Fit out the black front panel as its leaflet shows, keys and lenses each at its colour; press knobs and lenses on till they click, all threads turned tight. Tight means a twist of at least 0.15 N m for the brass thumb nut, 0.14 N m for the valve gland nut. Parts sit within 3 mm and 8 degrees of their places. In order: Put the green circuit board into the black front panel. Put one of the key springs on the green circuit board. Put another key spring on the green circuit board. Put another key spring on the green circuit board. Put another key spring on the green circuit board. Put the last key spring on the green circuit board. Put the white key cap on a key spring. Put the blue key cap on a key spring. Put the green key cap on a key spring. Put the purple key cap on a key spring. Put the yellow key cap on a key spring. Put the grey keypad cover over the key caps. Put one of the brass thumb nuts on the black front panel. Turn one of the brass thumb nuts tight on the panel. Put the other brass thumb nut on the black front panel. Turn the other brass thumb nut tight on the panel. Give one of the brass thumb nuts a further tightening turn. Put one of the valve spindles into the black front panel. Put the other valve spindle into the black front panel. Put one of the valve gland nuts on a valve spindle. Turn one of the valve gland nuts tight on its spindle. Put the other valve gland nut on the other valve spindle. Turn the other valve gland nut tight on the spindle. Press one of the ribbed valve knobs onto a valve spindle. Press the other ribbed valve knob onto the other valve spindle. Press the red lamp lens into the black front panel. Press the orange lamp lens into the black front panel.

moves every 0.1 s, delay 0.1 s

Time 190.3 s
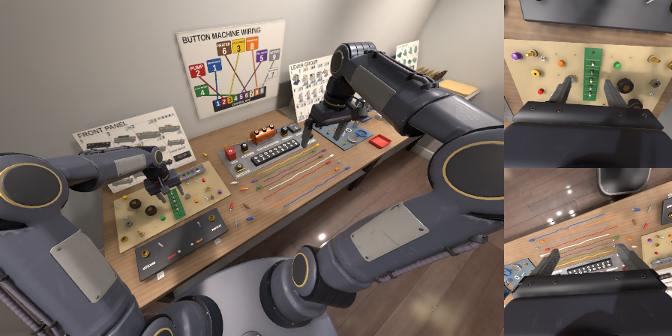C549 R555591355500600500405500470110e568537278 L416657342500600500415500448062e418549281

L495527499500499500500
L499514499
hold
L500499499
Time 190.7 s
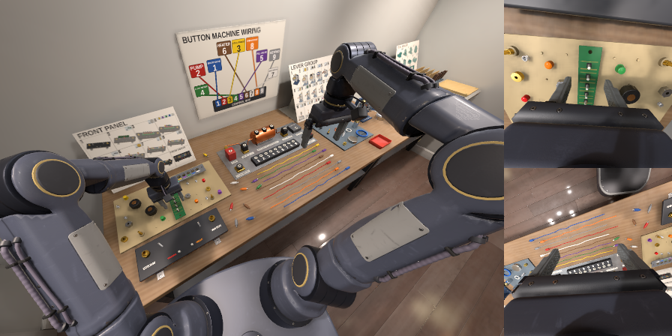C549 R555591355500600500405500470110e568537278 L415665342501600500415500447062e417553285

hold
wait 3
L500498499
hold
hold
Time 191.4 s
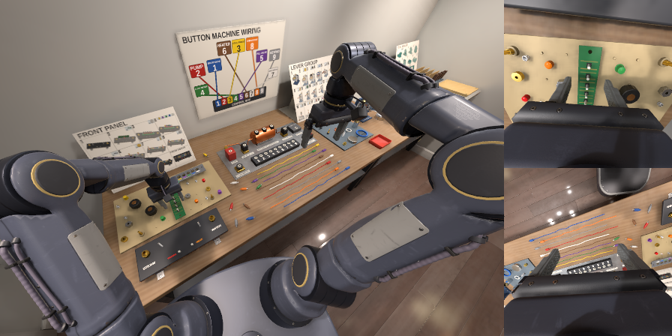C549 R555591355500600500405500470110e568537278 L415665342500600500415500447062e417552284

hold
L500510499501500501500
L500520500
L500522500
L499519500500499500500
